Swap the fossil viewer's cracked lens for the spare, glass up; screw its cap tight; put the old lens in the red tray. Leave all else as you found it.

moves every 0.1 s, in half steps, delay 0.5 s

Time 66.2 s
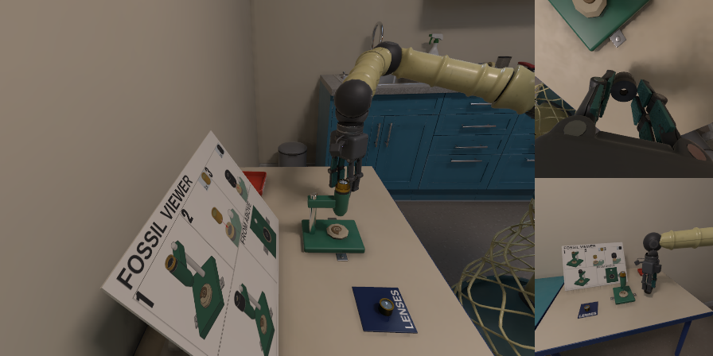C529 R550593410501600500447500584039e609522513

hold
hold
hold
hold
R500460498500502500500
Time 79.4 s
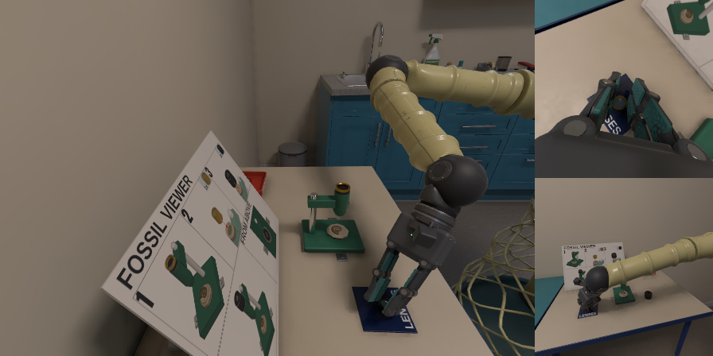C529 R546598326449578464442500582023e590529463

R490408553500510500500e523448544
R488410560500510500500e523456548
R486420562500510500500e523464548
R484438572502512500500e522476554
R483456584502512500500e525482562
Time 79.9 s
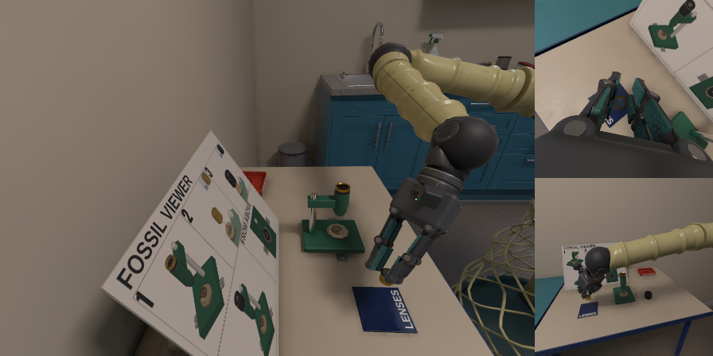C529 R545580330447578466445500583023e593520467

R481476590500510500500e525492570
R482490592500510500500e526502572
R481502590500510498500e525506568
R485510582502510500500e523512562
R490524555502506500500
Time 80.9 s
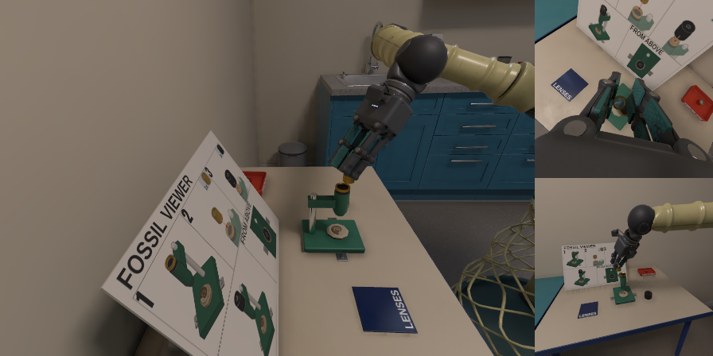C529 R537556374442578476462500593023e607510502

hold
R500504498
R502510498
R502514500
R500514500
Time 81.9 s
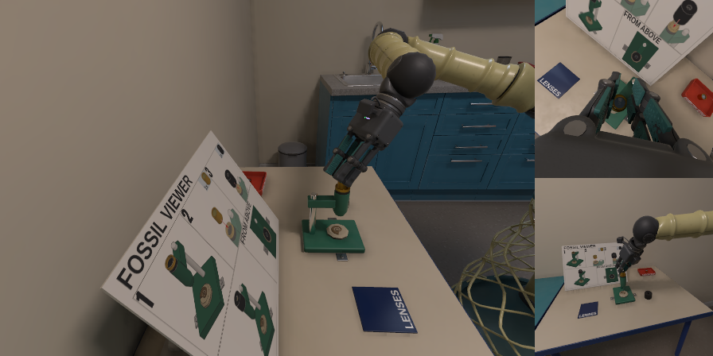C529 R536563376442578477463500593023e606512503

hold
hold
hold
hold
R502486504500500498503e503500506
R508458515502498496500e509490509
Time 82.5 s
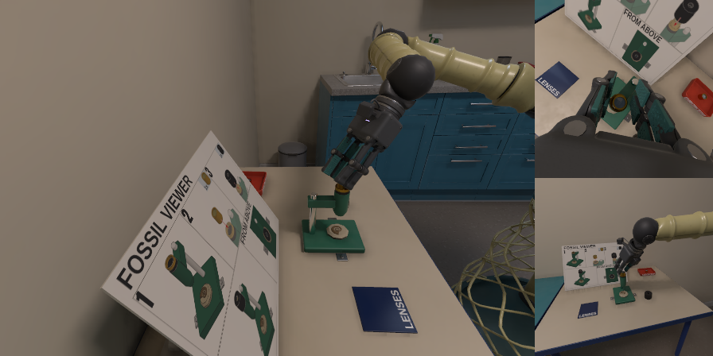C529 R536564376442578477463500593042e606512503

R516456540507496487511e519484524
R530484573514494476500e527490541
R536514593519492468513e530500551
R537526599520490464500e527506549
R536544589520490462519e518514536
R532568573520490460500e504524520
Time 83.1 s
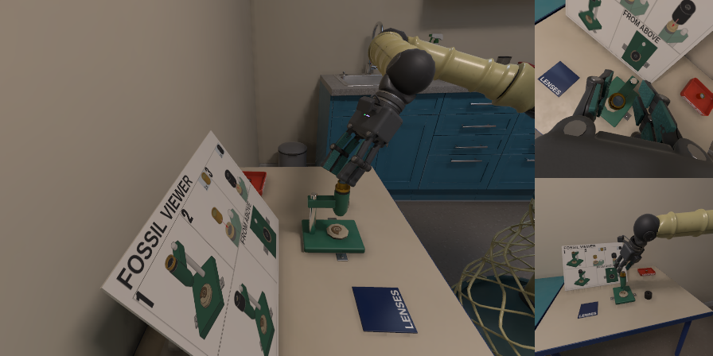C529 R537558378444580478462499593048e609510506

R524588554520490460523e488532499
R516600537518492462500e476536482
R510598521515494468510e476534478
R507586509510494481500e480532482
R504558504505496491500e487526489
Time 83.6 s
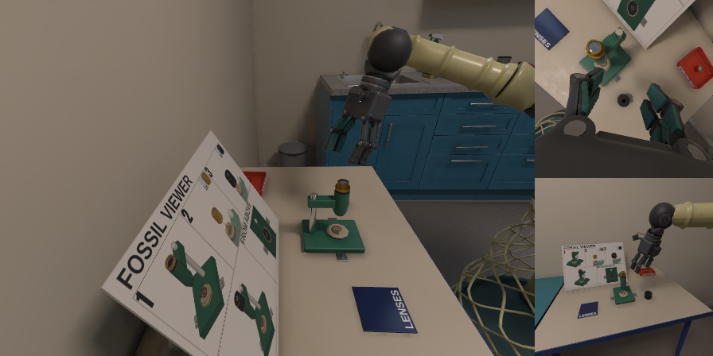C529 R547565402472595488454497589086e614513517

R502526502
hold
hold
hold
hold
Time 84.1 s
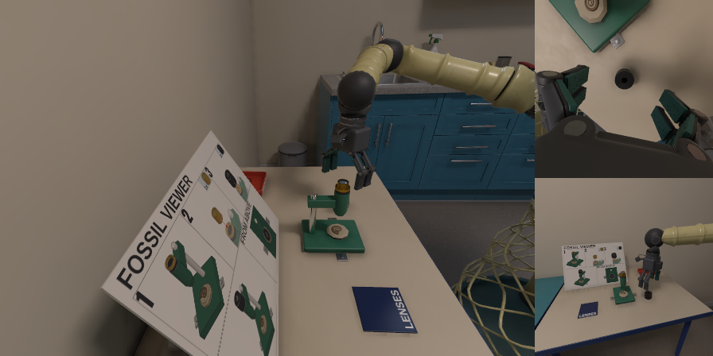C529 R550589410499600500447500585106e609522514

R496520500500500500470
R494540499500500500460
R496546498500500500460
R500540498500500500464
R502528498e496518500
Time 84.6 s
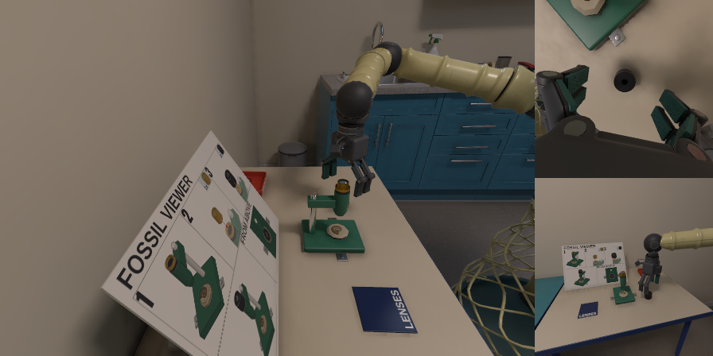C529 R550591410500600500447500585106e609523514

R500516498500500500460
R500508500500500500460
R500504500500500500460
R502504500500500500490
R500504500500500500490
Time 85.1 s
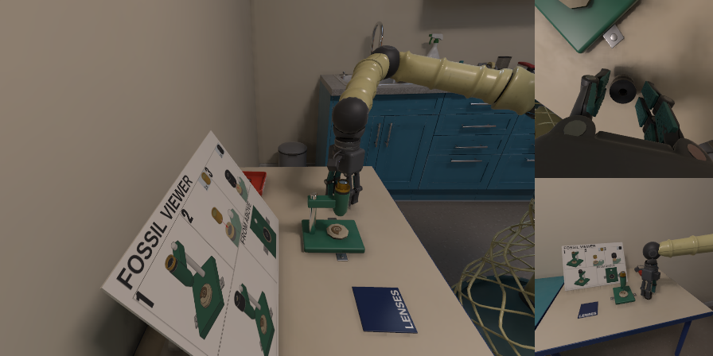C529 R549601410500600500447500585054e608527513

R500504500500500500490
hold
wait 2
R500468500500498500500
R500432498500496500500e508472503
R500408496500494500500e508466499
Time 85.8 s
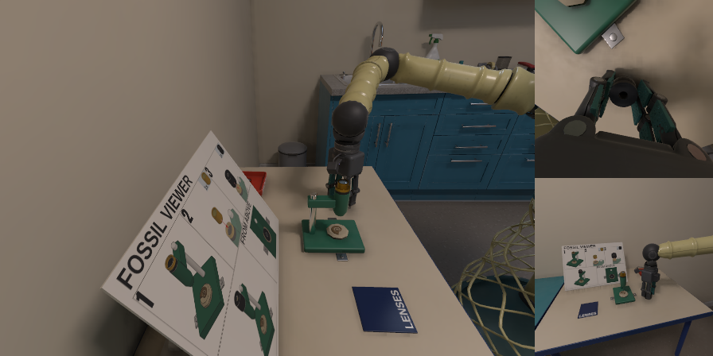C529 R549602410500600500447500585039e607527513

R499406494500492500500e505464493
R497404490500490500500e505462491
R497402490500488500500e502460484
R494402485500488500500e502458480
R493408477502488500500e497462472
R485426455502488500500
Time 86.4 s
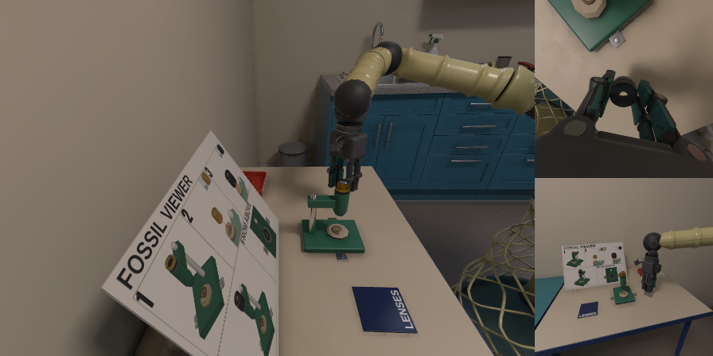C529 R549587410500600500444500583039e609522513

R479446436500488500500
R473470420500490500500
R473488414500490500500e467494419
R473500412500490502500e467504419
R473508418500492502500e472506425
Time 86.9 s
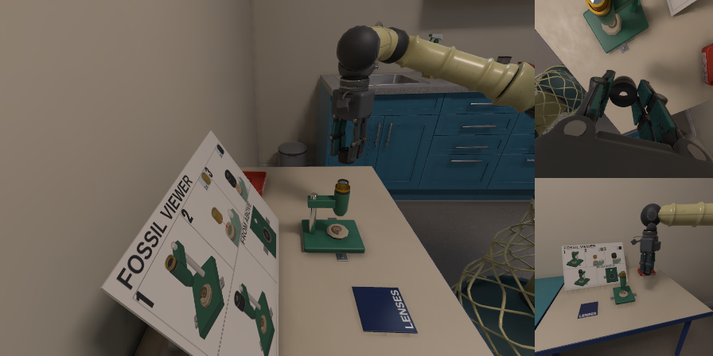C529 R547560403500600500434500575039e608510505

R482522442498494502500
R491534469
R495524492
R498508500500500500500
hold
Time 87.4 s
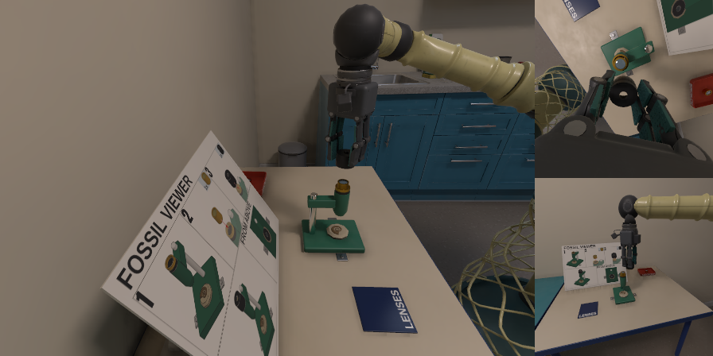C529 R539556381501600501428500569039e600507483

R502500498
hold
hold
R502512500
R502526502
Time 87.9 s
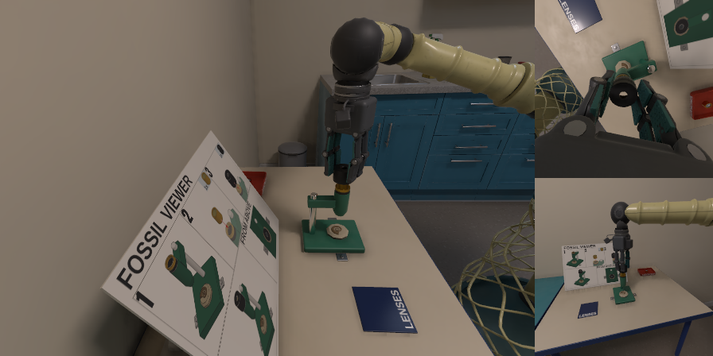C529 R538561377500600500427500568039e599509480

R502530502
R502524500
R500516500
hold
hold
R502506502500544500500e500500502
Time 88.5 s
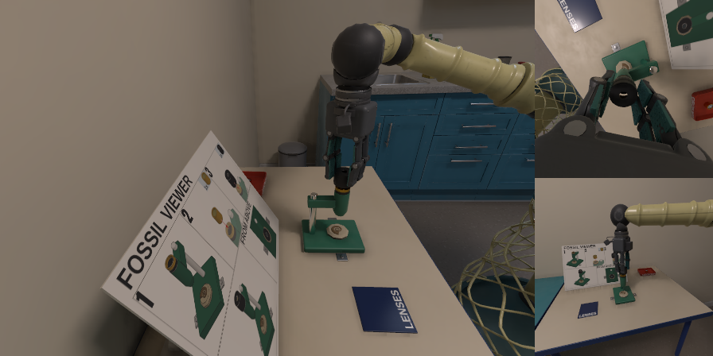C529 R538564377500600500427500568039e598510480

R502506502500588500500
R502506502502604498500e506484497
R502506502502606498500
R502506502502604498500e506482497
R502506502502606498500
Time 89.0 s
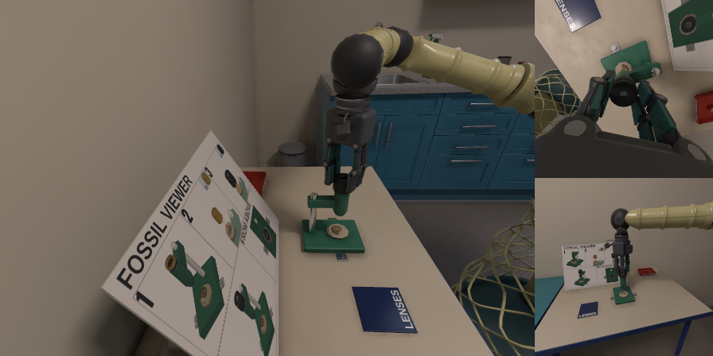C529 R538566376500600500430500571039e598511481

R502504500502606498500e507478493
R502504500502606498500
R502504500502604500500e507476491
R502504500502606500500
R502504500502606498500e509472487
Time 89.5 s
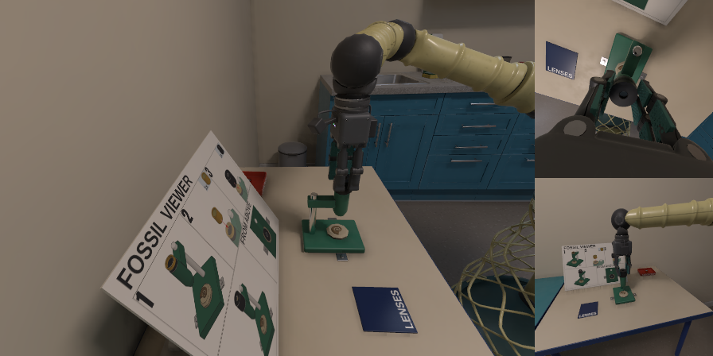C529 R538566377500600500520500598039e600505480

R500504500502604498500
R500504498502604498500e508472485
R500504498502606498500
R500504498502606498500e510472483
R498504500502604498500
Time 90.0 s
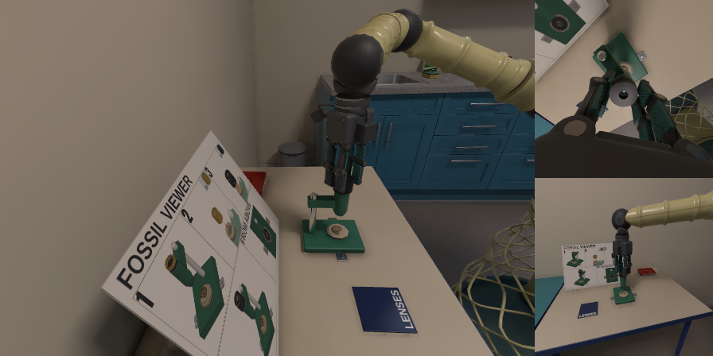C529 R538566377499600499593501536039e603497478

R498504500500604498500e512470481
R498504500500606498500
R498504500502606498500e514468476
R498504500502606500500
R498504500502608500500e517464474
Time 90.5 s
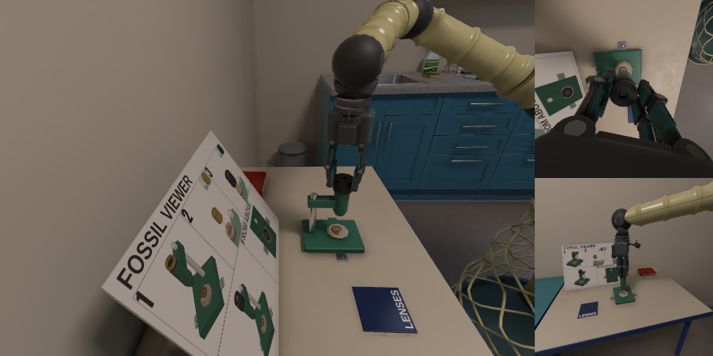C529 R539566377499600500581500441039e606489474

R496504502502610500500
R496504502502610500500e520462466
R496504502504610500500
R496506502504602500510e522464461
R498506502504564500509
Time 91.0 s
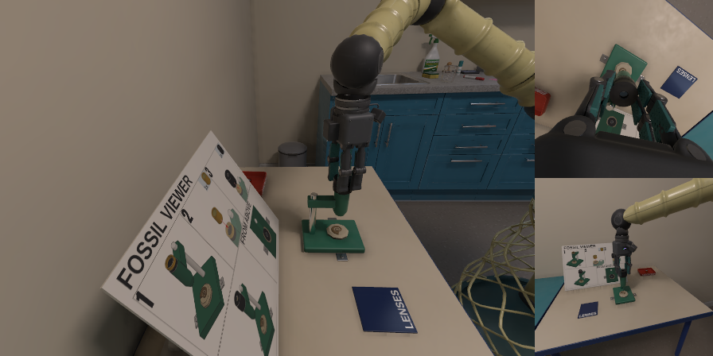C529 R539566377500600500504500400039e610481469

R498506504502528500500
R500500500
hold
hold
hold
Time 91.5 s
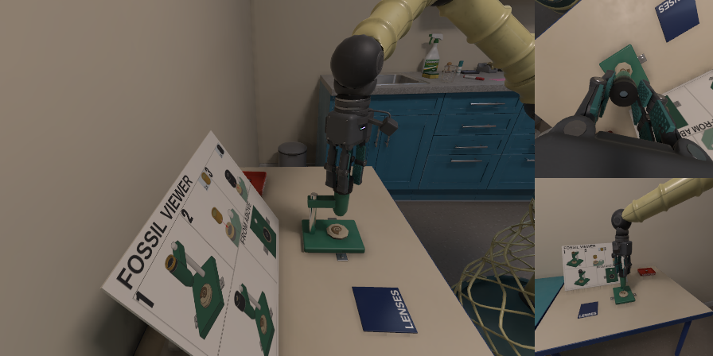C529 R539566376500600499417499444040e615471461

hold
hold
hold
R500500500500492500500
R500500500500454500500
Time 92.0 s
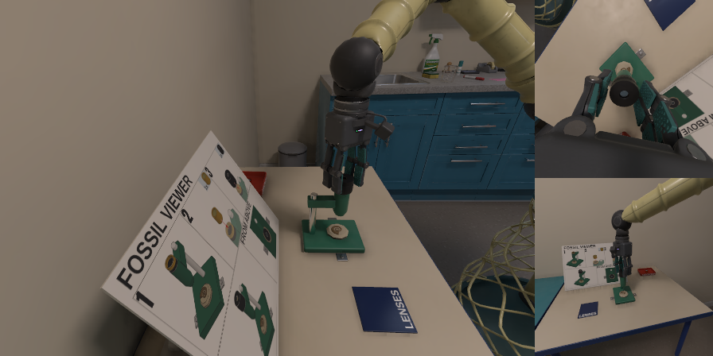C529 R538567377500600500411500455048e616470459

R500500498500412500500e479534532
R500500498500394500500
R500500500498392500500e478540537
R502500500498392500500e478542535
R502500500500392500500e479542530
R500500498500390500500
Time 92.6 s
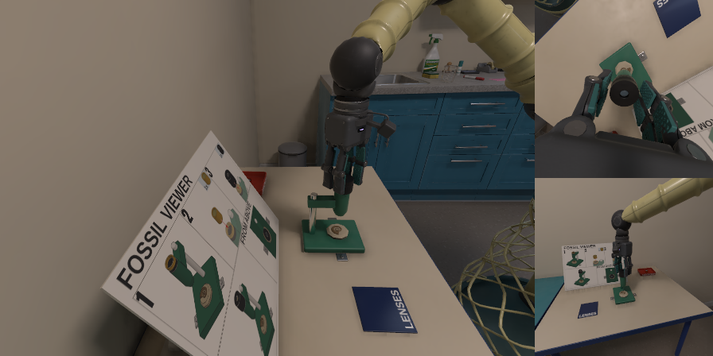C529 R539567377500600500432500427048e614473462

R500500498498390500500e482538524
R502500498498394500500
R500500500500396500500e486536520
R502500500500396500500
R500500500498396500500e488534517
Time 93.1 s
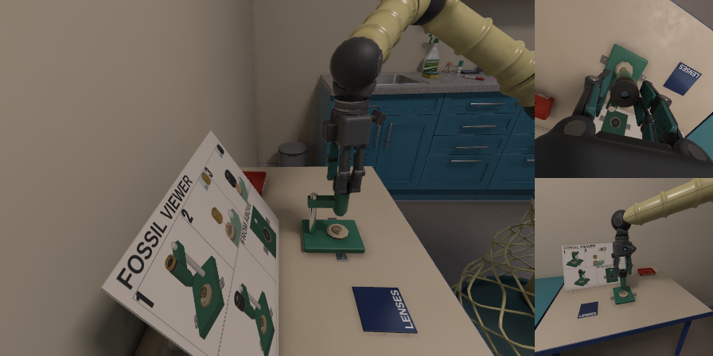C529 R538567377500600500529500404048e608484471

R500500500498396500500
R500500500500396502500e487532511
R502500498500396502500
R502500498498396500500e489528509
R500500500500396500500e489530509
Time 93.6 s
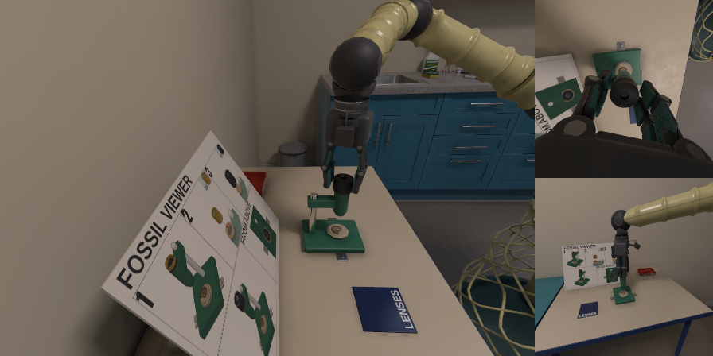C529 R538567377500600500596500473048e604494476

R500500500500396500500
R500500500500396500500e491528507
R502498498498398500500
R502502500498398500500e492524505
R500500498500396500500e492526505
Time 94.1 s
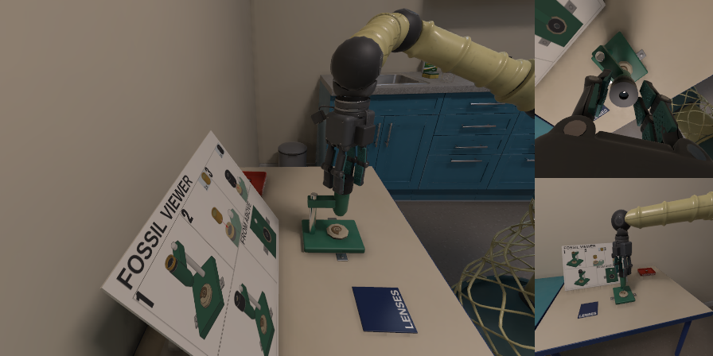C529 R538567377500600500575500567048e601502479

R500500498500396500500
R500500500500396500500e494522505
R500500500498408500480
R500500500498444500500
R500498500500490500500
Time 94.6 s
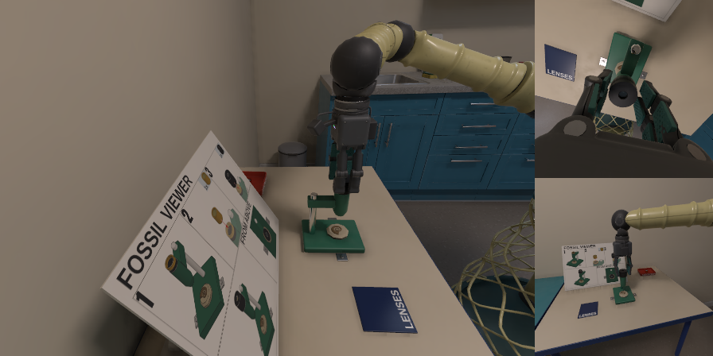C529 R539567377500600500494500600048e599507480

R500500500502546500500e502494500
R500500500502588500500
R500500500502604500500e506480495
R500500500502606500500
R500500502502604500500e508476495
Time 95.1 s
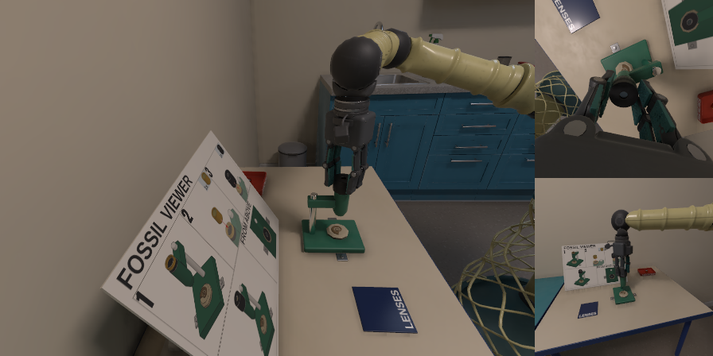C529 R538567377500600500430500571039e598512481

R500500500502604500500
R500500500502604500500e507476491
R500500500502602498500
R500500500502604498500e507474489
R500500500504604498500
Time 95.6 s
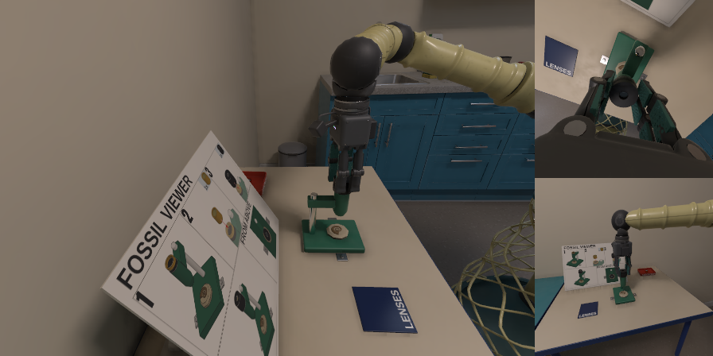C529 R538567377500600499514501599039e600507480

R500500500504602498500e508472485
R500500500504604498500
R500500500504604498500e508472483
R500500500504604496500
R498500500502604496500e510470481
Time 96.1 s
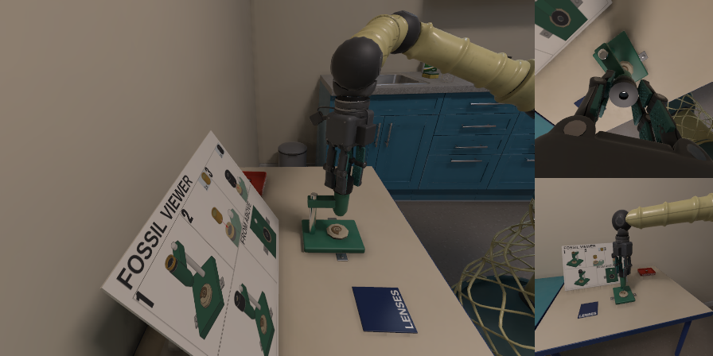C529 R539567377499600499591501541039e602499479

R498500500502604496500
R498500500502604496500e512470481
R498498500502604498500
R498498500500606498500e514468478
R498500500500608498500
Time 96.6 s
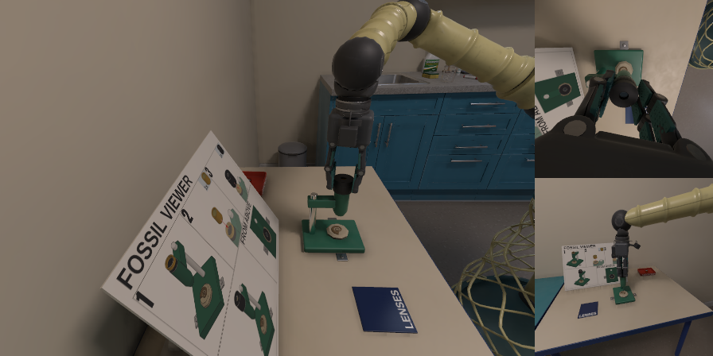C529 R539567377499600500584501446039e605491475

R498500502500608498500e517466474
R498500502500608498500e517468474
R498500502500610500500e519464470
R498500502502610500500
R498500502502594500510e521466468
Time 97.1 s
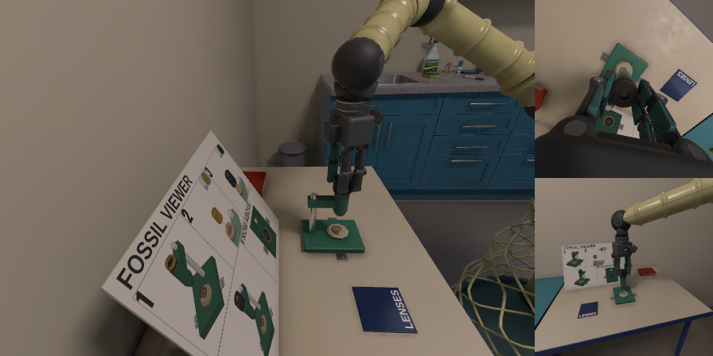C529 R539567376500600500499500400039e610481469

R498500502502556500509
R498500502502522500500
hold
hold
hold
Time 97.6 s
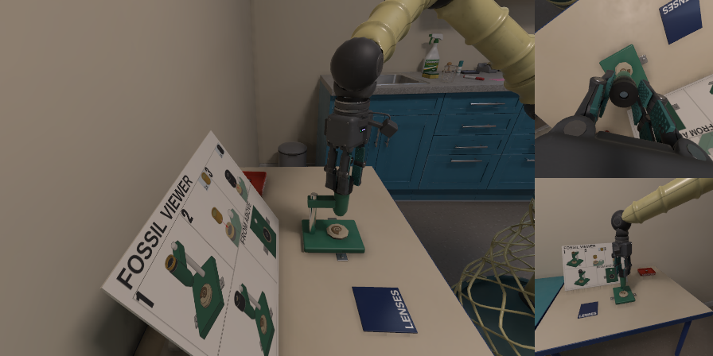C529 R539567376500600499420500440040e614473462

hold
hold
hold
hold
R500500498498454500500
R500500498498408500500e478536537
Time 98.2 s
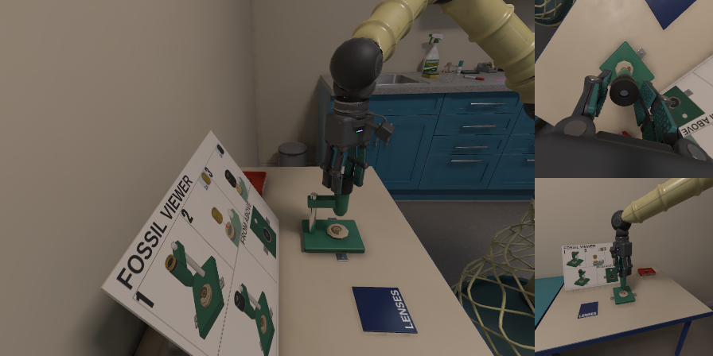C529 R538567377500600500411500455048e616470459

R500502502500392500500
R500500502500392500500e478542535
R502498498500390500500
R500500500498392500500e479540528
R500500500498394500500
R500502500500396500500e482538522
R502500498500396500500
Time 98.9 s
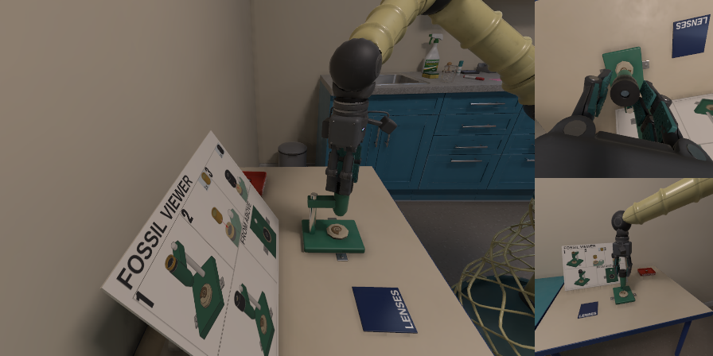C529 R538568377500600500467500406048e611478467

R500500498498396500500e486534518
R502500498498396500500e486536518
R502500498500396500500
R500500500500396500500e487532513
R500498500498396500500
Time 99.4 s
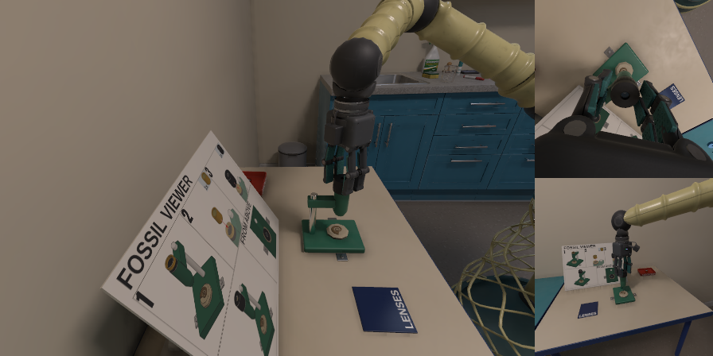C529 R538568377500600500555500417048e607487472

R500500500498398500500e489532511
R502500498500396502500
R500500498500396502500e491528509
R500498500498398500500
R500502502500396500500e491530509
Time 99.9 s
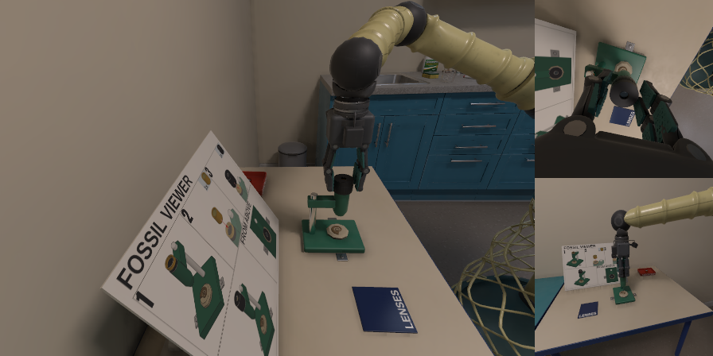C529 R538568377500600500599500511048e603497477

R500500500500396500500
R502500498500396500500e492526505
R502498498498396500500
R500502500498396500500e492524505
R500500500500396500500
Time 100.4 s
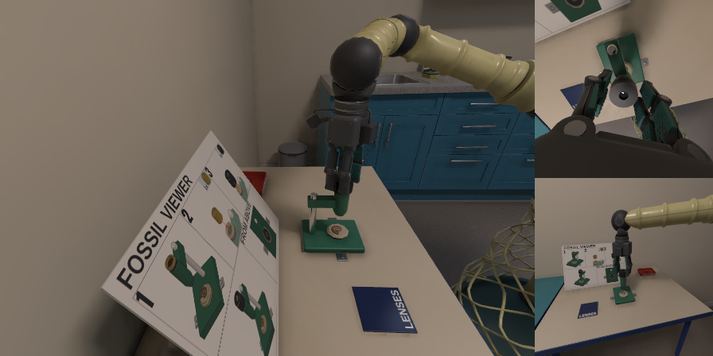C529 R538568377500600500545500589048e600505480

R500500500500404500480e494520503
R502498498500440500500
R500500500500484500500
R500500500500540500500e502494502
R500500500500586500500
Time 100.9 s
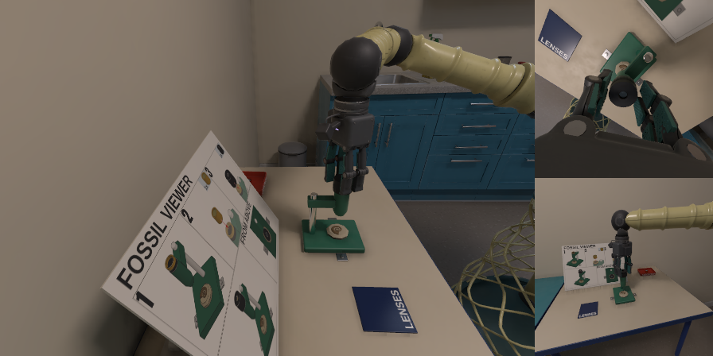C529 R538568377500600500449500586048e598511481

R500500500502604500500e506480497
R500500500502604500500
R500500500502604500500e508478495
R500500500502604500500
R500500500502604500500e507476491
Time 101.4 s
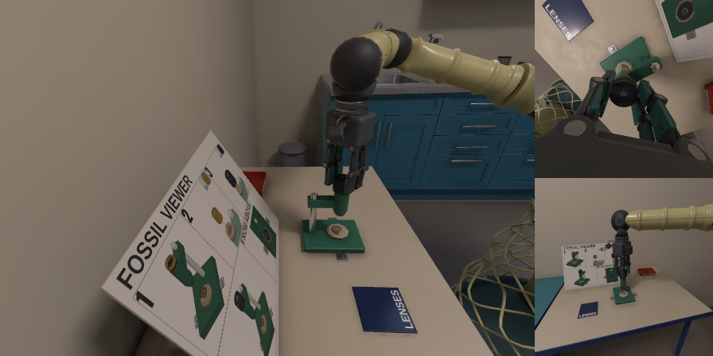C529 R538568377500600500446500584039e598512481

R500500500502604498500
R500500500502604498500e507474489
R500500500504604498500
R500500500504604498500e507476487
R500500500502604498500
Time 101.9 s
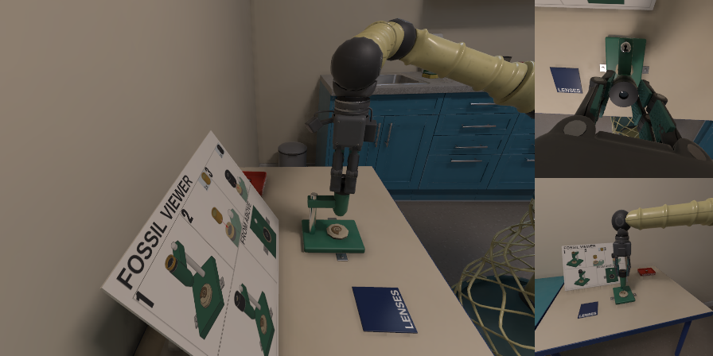C529 R539568377499600499550501587039e600505480

R498500500502604498500e510470485
R498500500502604496500
R498500500502604496500e510472485
R498500500500604498500
R498500500500604498500e512470485
